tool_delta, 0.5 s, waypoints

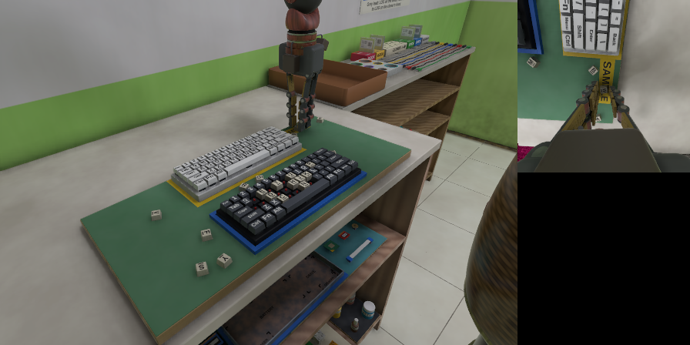R 88 318 725, 0 100 0, -75 0 66, 22. Camera 364, -2 54 84, 100 3 0

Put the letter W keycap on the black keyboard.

R500500500500500501491
